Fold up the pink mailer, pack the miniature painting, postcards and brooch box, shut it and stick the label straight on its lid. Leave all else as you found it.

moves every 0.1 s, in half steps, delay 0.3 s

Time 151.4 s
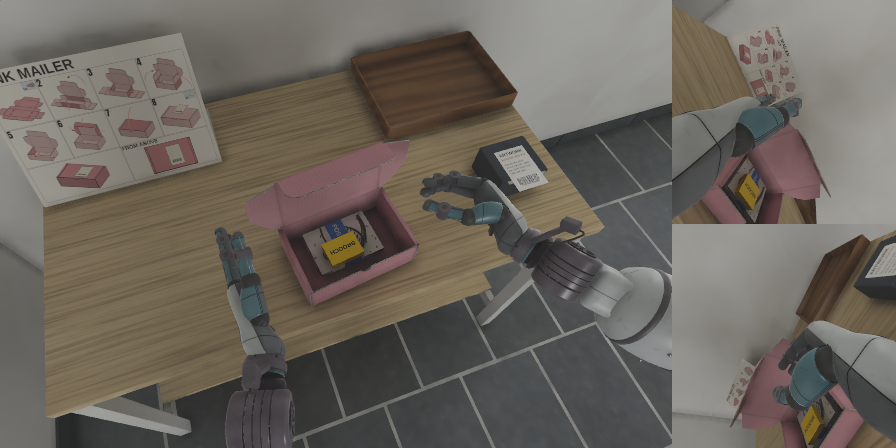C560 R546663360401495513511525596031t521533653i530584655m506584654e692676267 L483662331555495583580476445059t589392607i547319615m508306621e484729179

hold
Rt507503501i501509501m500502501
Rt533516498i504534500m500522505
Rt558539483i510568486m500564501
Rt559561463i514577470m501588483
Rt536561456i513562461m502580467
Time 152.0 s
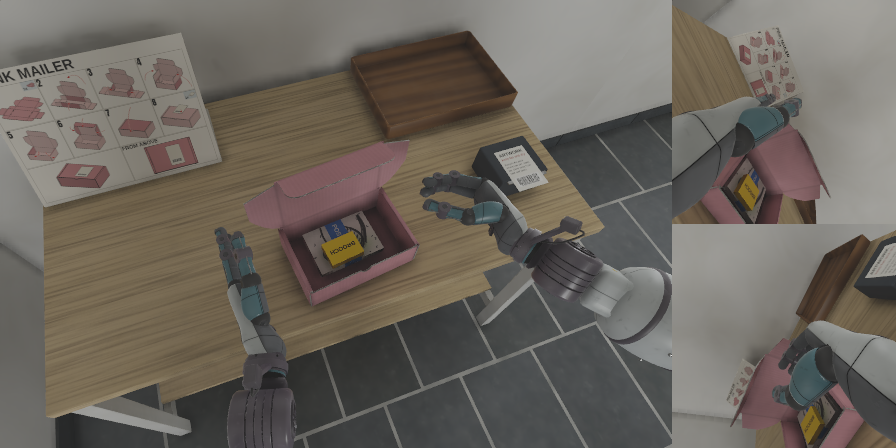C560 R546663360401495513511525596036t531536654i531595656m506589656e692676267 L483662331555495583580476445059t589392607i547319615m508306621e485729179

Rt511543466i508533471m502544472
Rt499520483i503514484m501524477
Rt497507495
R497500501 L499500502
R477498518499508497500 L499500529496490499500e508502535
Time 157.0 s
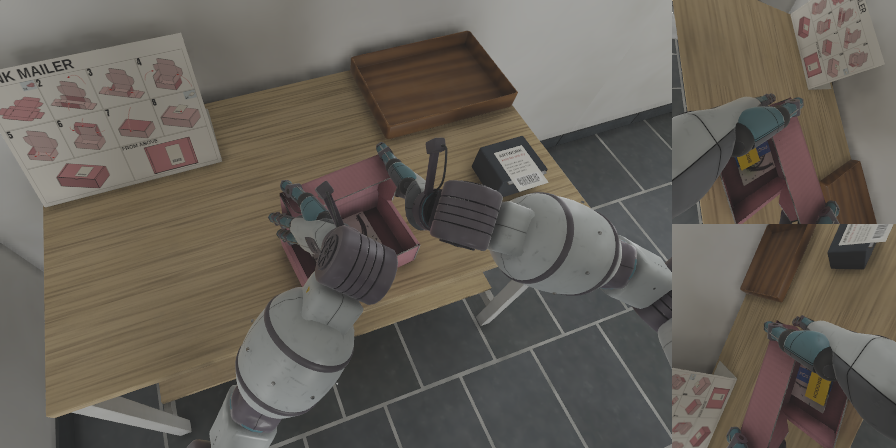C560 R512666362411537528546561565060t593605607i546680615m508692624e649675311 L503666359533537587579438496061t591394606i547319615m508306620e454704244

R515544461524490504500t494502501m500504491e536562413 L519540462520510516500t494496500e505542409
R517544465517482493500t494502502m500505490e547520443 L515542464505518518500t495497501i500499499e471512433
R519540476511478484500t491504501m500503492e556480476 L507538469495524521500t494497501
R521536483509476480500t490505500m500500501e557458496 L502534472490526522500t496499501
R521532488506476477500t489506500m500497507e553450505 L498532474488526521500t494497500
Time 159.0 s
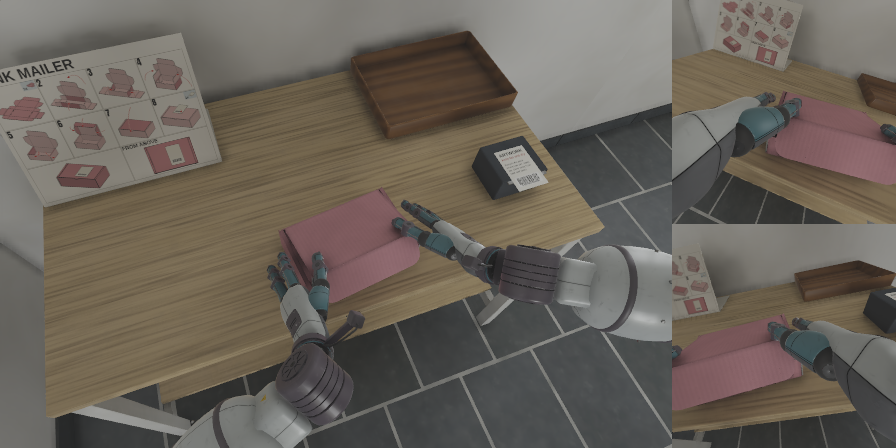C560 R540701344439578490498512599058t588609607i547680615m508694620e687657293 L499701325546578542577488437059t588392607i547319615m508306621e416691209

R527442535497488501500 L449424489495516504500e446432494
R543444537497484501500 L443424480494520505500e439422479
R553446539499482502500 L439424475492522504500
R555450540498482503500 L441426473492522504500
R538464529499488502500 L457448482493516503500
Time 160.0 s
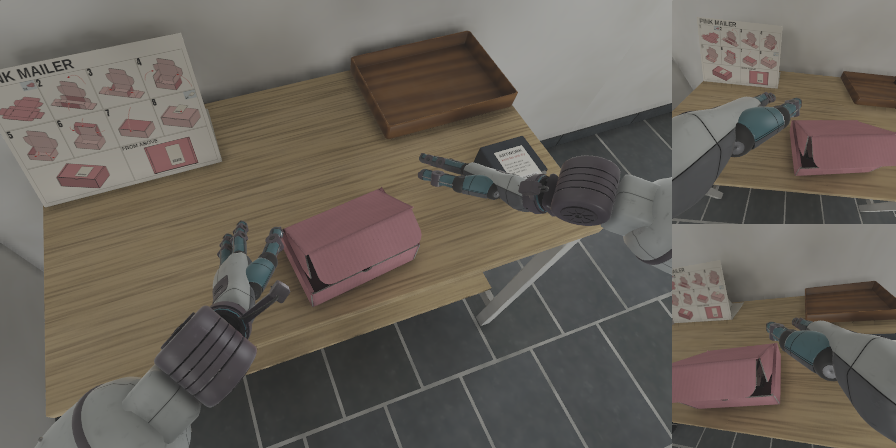C560 R553678359441578477480513597059t589608607i547680615m508694620e695638293 L479670320550583524561485422059t588392606i547319614m508306621e396664205

hold
R501500498
R501500498
hold
hold
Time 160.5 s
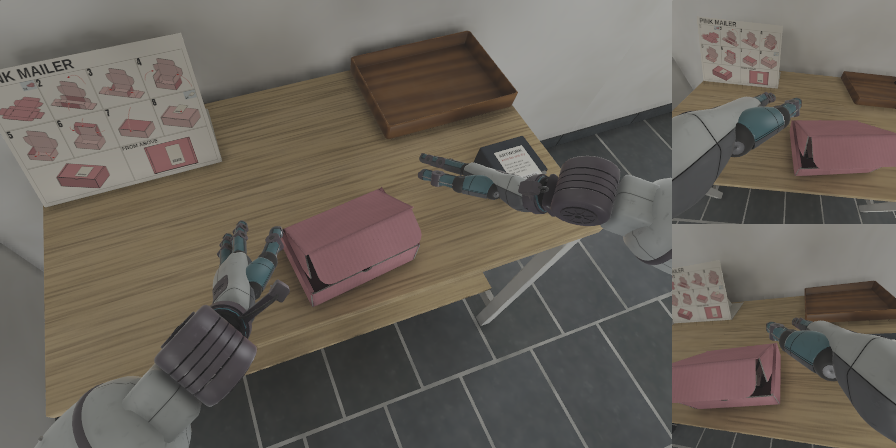C560 R553678358441578477480513597059t589608607i547680615m508694620e695638293 L479670320550583524561485422059t588392606i547319614m508306621e396664205

Lt501500501i500501502
Lt506516512i496508511m500504506
Lt499555535i490525526m499521520
Lt466593546i486535531m498538528
Lt434601534i488535525m498549525
Lt436574514i493523513m499539515
Lt464538499i497518508
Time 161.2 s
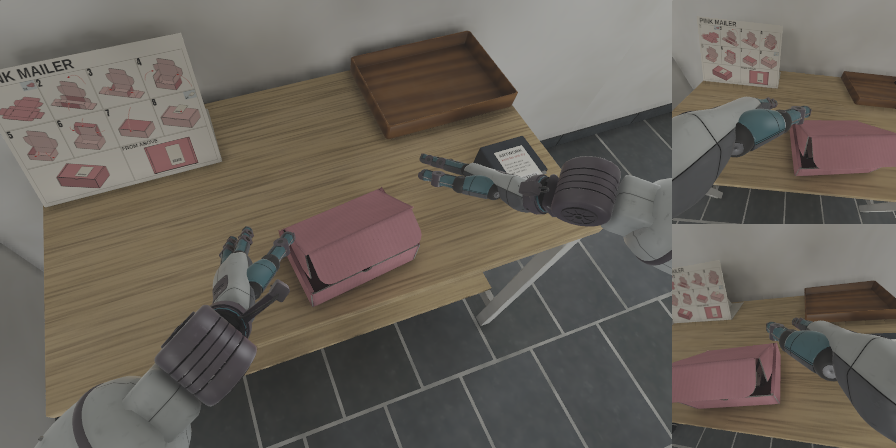C560 R553678358441578477480513597059t589608607i547680615m508694620e695638293 L479670320550583524561485422085t589439638i538341638m507326640e396664205

Lt490516496m500513502
Lt493505498
Ri499500500 Lt493502499
Rt505488508i495495507m499491510
Rt503452530i486480521m498447534
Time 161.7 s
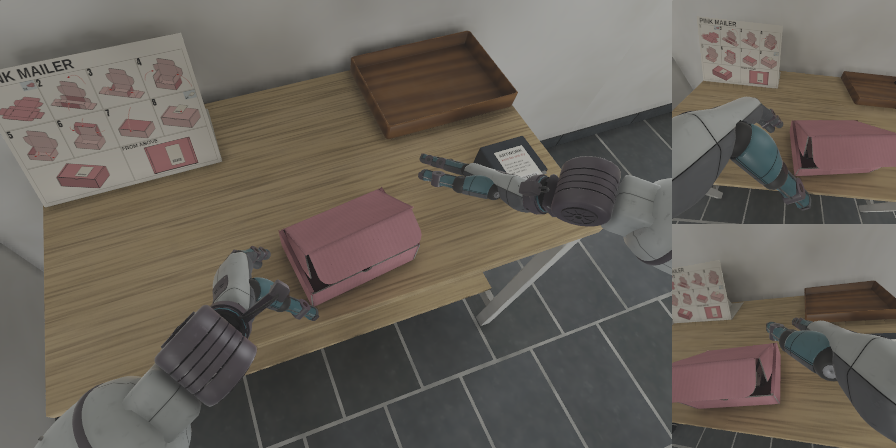C560 R553678358441578477480513597059t589608607i547680615m508694620e695638293 L479670320550583524561485422119t528513652i530370653m506368654e396664205

Rt475413546i482464531m498388521
Rt435396537i482459528m501374469
Rt433420518i489473516m503415443
Rt453457501i493481508m503468450
Rt482482496
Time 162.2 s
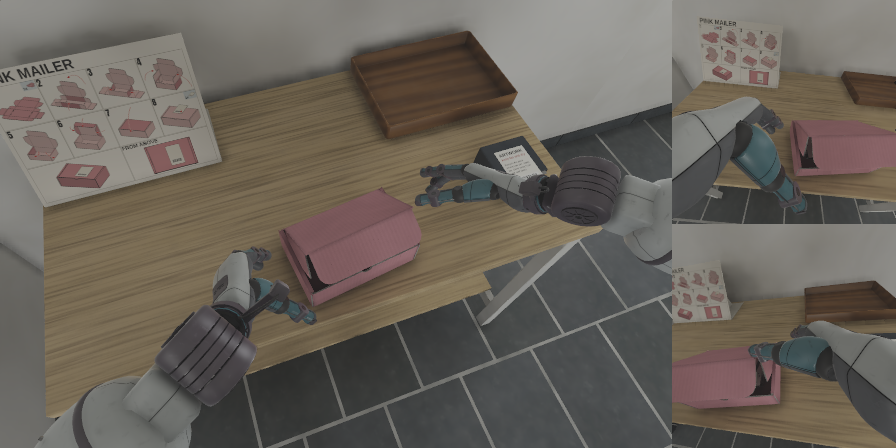C560 R553678358441578477480513597065t571531652i529648645m506586644e695638293 L479670320550583524561485422119t522514652i530371653m506369654e396664205

Rt493494498m500498494
hold
hold
Rm500500499
hold
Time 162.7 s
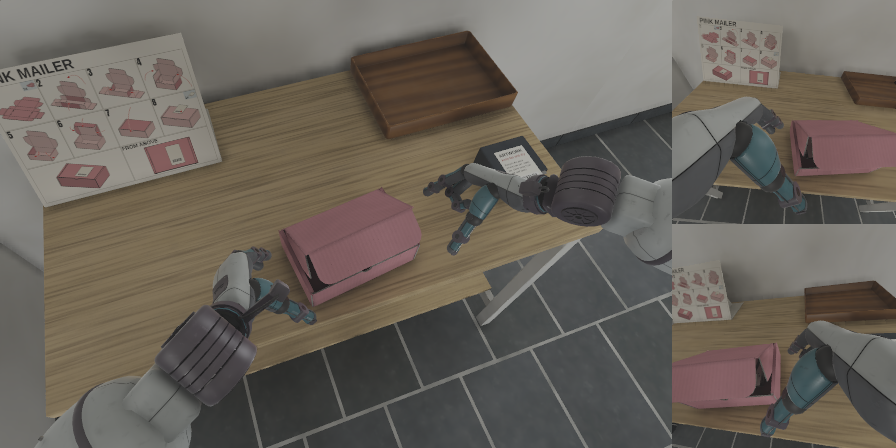C560 R553678358441578477480513597085t522487652i522629653m508554594e695638293 L479670320550583524561485422119t522514652i530371653m506369654e396664205

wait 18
R495500514509488501500t500506501i500492502 L508494506498502506500t500494501i499506501m500502500
R493500527518476503500t500509501i500488502 L517490514496504509500t500490501i499509501m500505500
R493500534523472502500t500512501i500486501 L521488519495506511500t500488501i500511501m500509500
R492500533523474502500t500511500i500488500e492500512 L519488518493506510500t499488500i500510500m500511500
R491498530523474502500t500511500i500490500 L519486515493506510500t499489500i500510500m500511500
R491496530525474503500t499511500i499490500 L519486515495506511500t500489500i500511500m500511500
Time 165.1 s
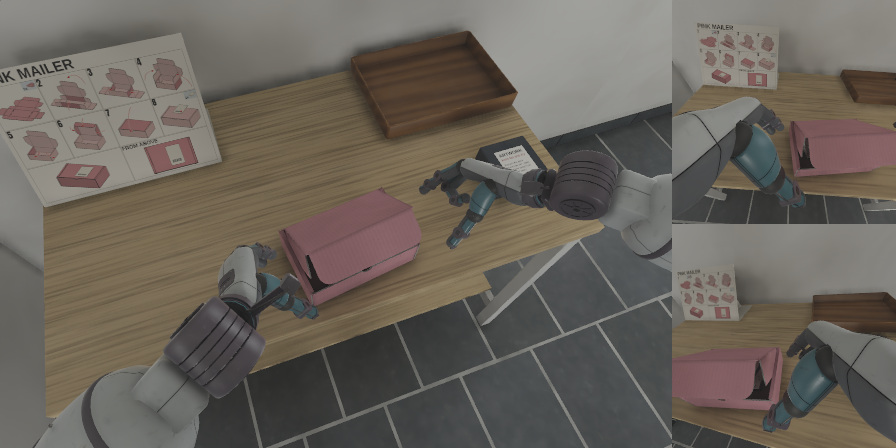C560 R552678363444580478467503594070t522495653i522618655m508554593e694639294 L482668323546586521560487421107t522505653i530380655m506374654e398664213

R492498529525474503500t499511500i499489500 L519486518494506513500t500493500i500510500m500511500
R494500530525474503500t500512500i500489500 L519488518494506513500t500493500i500505500m500511500
R493500531526472501500t500511500i500489500 L519486518495506511500t500496500i500503500m500505500
R491500530524472500500t500510500i501489500 L520488516495506511500t500501500i500501500m499500500
R491498530523474502500t500510500i501489500 L519488515495506511500t500497500i500504500m499500500e516480550
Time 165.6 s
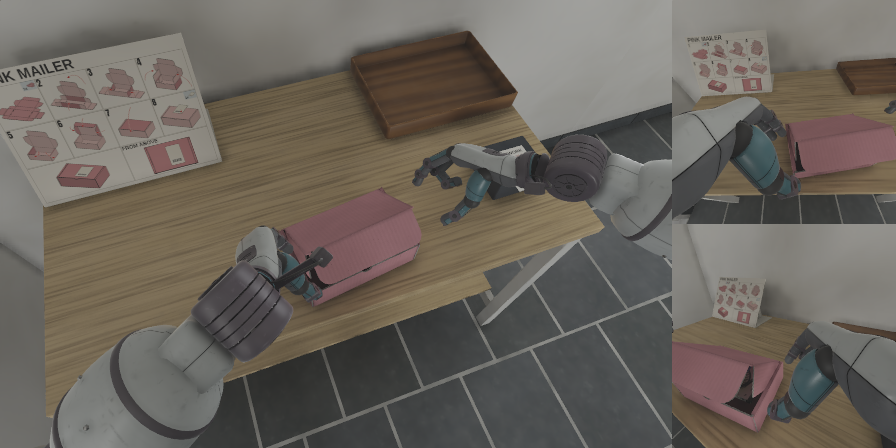C560 R550678371447583483445482581045t521512653i521601655m508554593e690641297 L486665327538592513557488419077t521490653i530395655m506392654e402663229

R492498529525474503500t500509500i501489500 L519486515495506511500t500499500i500501500m500502500
R494498530526474501500t500509500i500495500 L520486516493506510500t500498500i500501500m500501500
R492502529524472500500t500509500i500495500 L520488516493506510500i500499500m500502500
R493500531523472502500t501502499i501496499 L519488518495506511500e515474545
R491500530525474503500t501511497i502484496m500500497 L520488516495506511500e511462544
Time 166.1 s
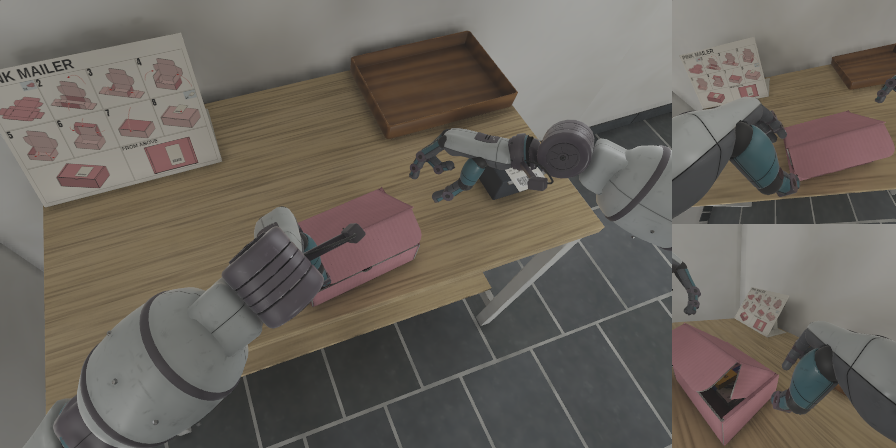C560 R548678380450586490427465559023t521526653i522586655m509554593e684646301 L491662331529595506553489416072t521488653i530397655m506394654e407658242

R492500529526474501500t500501500i500498500m500501500 L519486515495506511500m500501500e510458541
R492500529524474500500t500501501m500500501 L519486515495506511500e511460540
R492500529523472502500t500498501i499504502m500500502 L519486515495506511500e513458541
R486504527523472502500t501513497i502488497m500500498 L520488516493506510500e513458541
R475506522519472501500t500501500i500502500m500501500 L520488516493506510500e515460537
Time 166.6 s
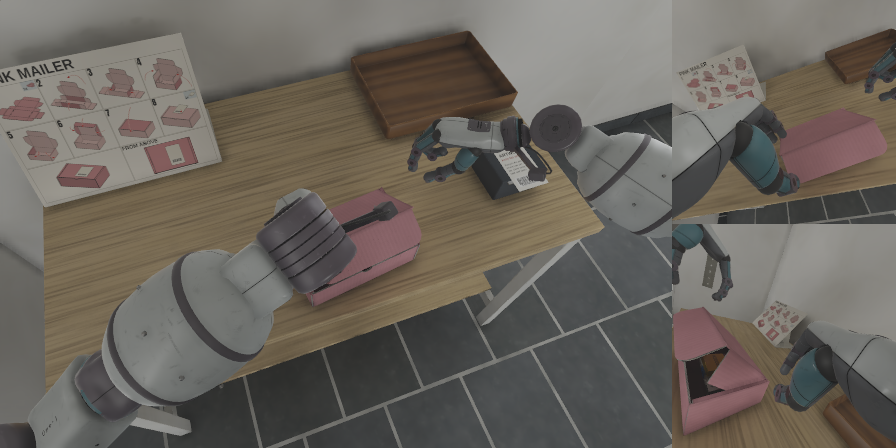C560 R546678388451587497416453529013t521533653i523579654m509554592e675654306 L496658335519598499550489414071t521488653i530396655m506396654e411649254

R463510515514470500500m500500501 L519488515495506511500e517456536
R445516506510468500500 L520490516496504509500e516460533
R432524497504466501500 L520494516496504509500e516460533
R424526494502464501500 L521502519495504507500e512458528
R421530491500464500500 L524514519497504505500e511458522
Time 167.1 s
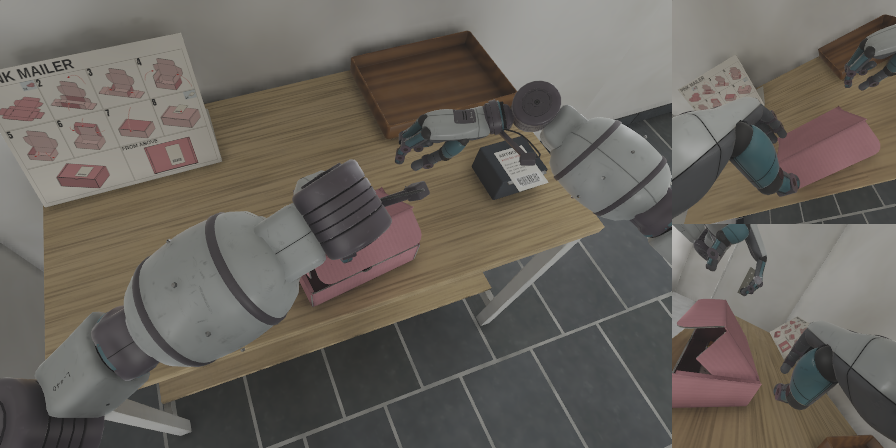C560 R537680393450586497414450497013t521535653i523582654m509554593e659661314 L501655339509599493546489412071t521488653i530396655m506396654e415638264

R419526490501464498500 L525524520e509460518
R420528489499466497500 L528530519e510466517
R428538484499474497500 L528536519500500500500e512474518
R439540482501482498500 L527536521e519494518
R453552477 L530538521e522514518
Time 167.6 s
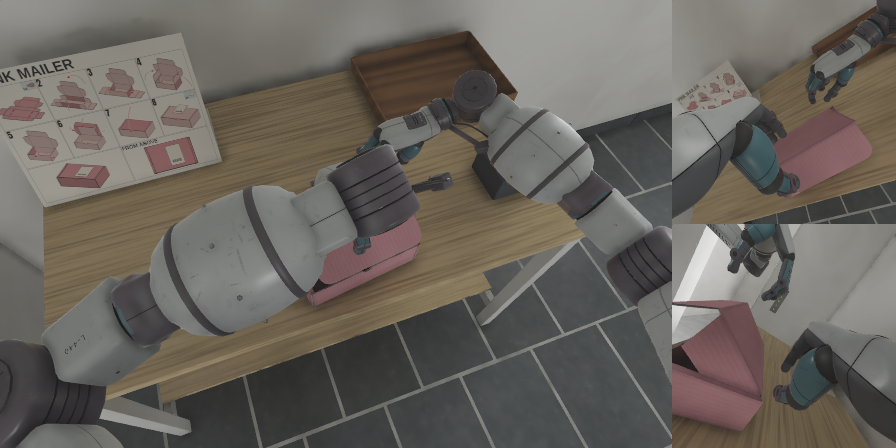C560 R516688389453586481420449468014t521534653i523582654m509554593e630663325 L508660344505599490545489411071t521488653i530396655m506396654e418627271

R460548477500498500500 L528536519e520516516
R477534484 L516524511
R492510494
hold
hold
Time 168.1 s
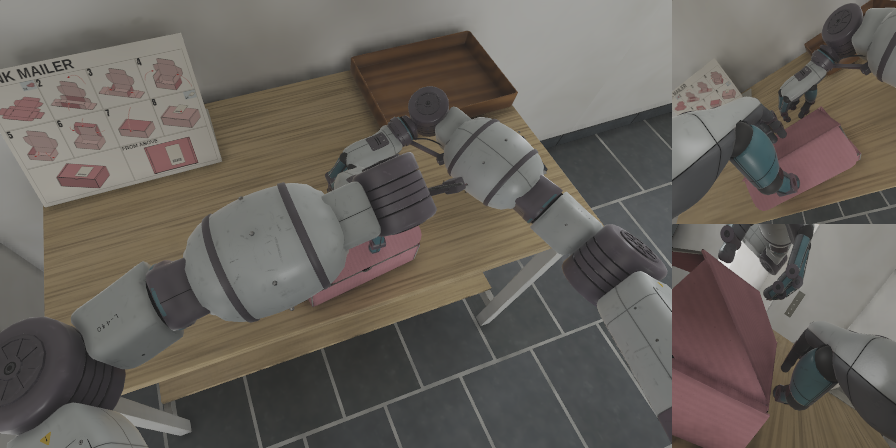C560 R504699384455586477423450462014t521534653i523582654m509554593e619667326 L514669349504599490545489411071t521488653i530396655m506396654e423628275

hold
L502500501
R501502503
R501502503
hold
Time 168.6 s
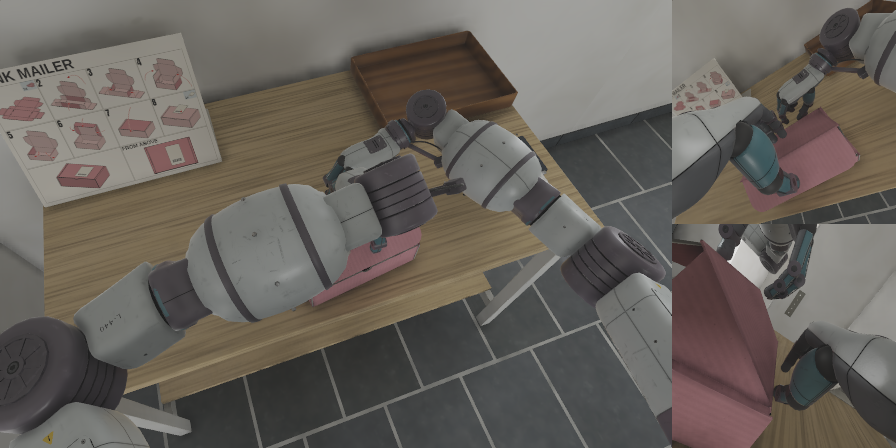C560 R504699384455586477422450462014t521534653i523582654m509554593e619667326 L514669349505599490545489411071t521488653i530396655m506396654e423628275

hold
R502500497 L501522498498500499500
R506500492502502501500 L499542497500502500500
R506502487 L501544496513502506500
R506500487 L502528494526500511500
L505522493533500516500e498508496
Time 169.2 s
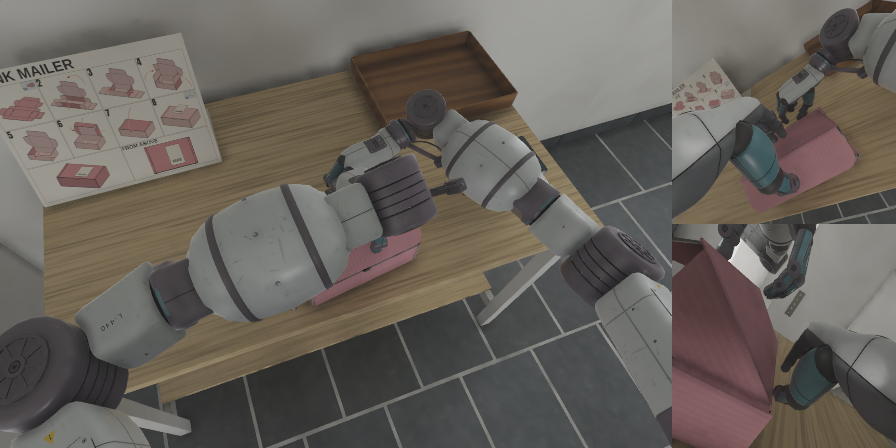C560 R504699384455586477422450462014t521534653i523582654m509554593e620668325 L515672349505599489544488411071t521488653i530396655m506396654e423631275

R501500496 L503526495533500516500t500501500e501508498
L498532506524500512500e501512498
L493538514513500506500e501518496
L490534518508500503500e501516496
L491528516e501514496
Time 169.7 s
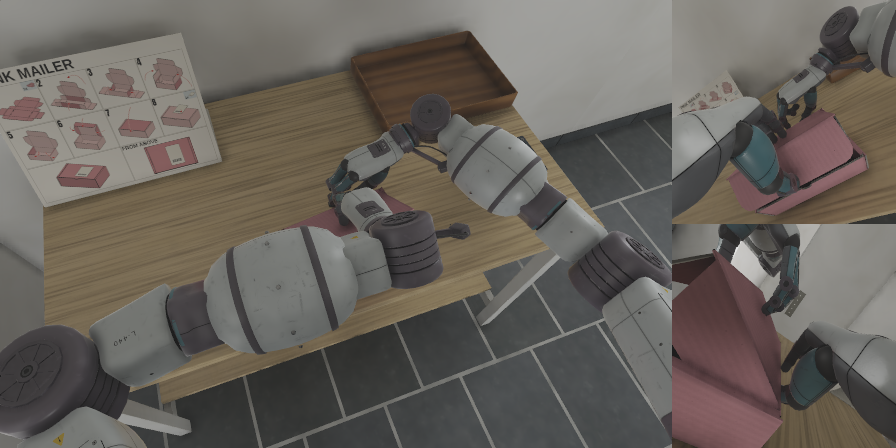C560 R505699381455586478422450462014t521534653i523582654m509554593e622669324 L515679349493599514544515411072t521488653i530396655m506396654e423634273

L495520511504500501500t500498500e499508497
L498518503506500502500
L500516500503500502500t501496501
L501514498
L502512497497500498500
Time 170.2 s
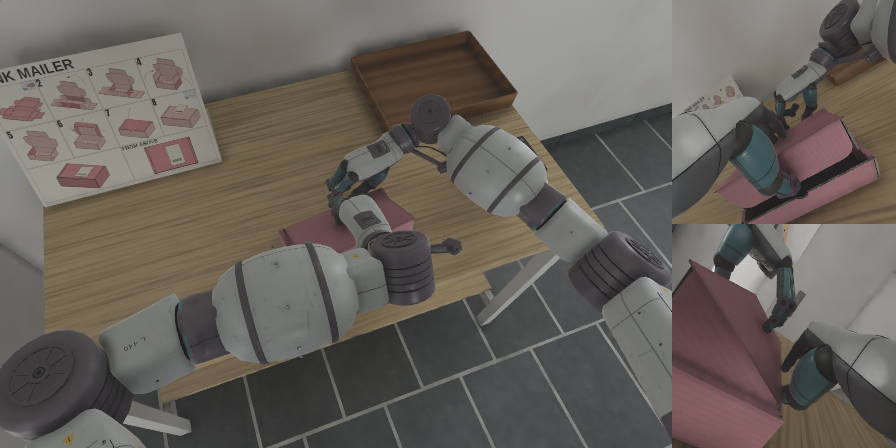C560 R505700381455586478422450462014t521534653i523582654m509554593e622669324 L513686353491598519543521412074t521490653i530396655m506396654e423637273

L503512492492500497500i500502500
Rt500499501 L505512489489500495500t500493499i500504500m500503500
L506510487487500494500
L505510489482500490500
Rt500501500 L504512491476500488500t500495500i500505500
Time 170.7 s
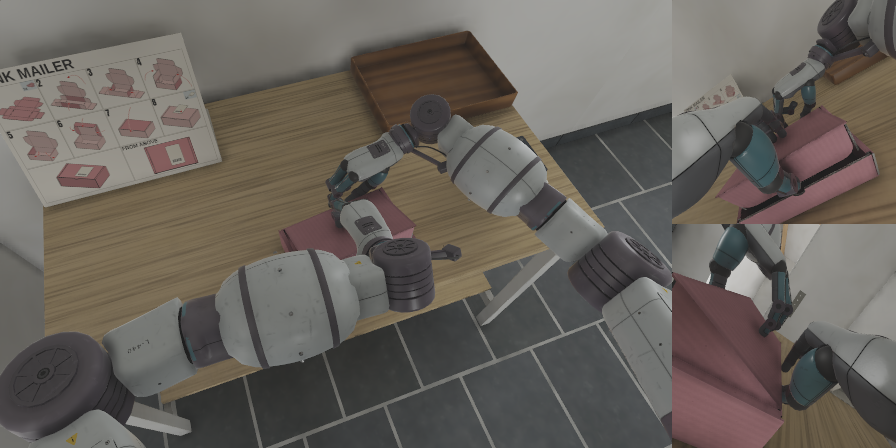C560 R505700381455586478422450462014t521534653i523582654m509554593e622669324 L513689352491598518543520412075t522490654i530396655m506393654e423638273

L504518491478500490500t500494500i500506500m500507500
L504524491481500492500t500493500i500506500
L503522492t500495500m500505500e501504498
L503516495t500505500i500497500m500501500
L502512497497500498500i500495500m501498500
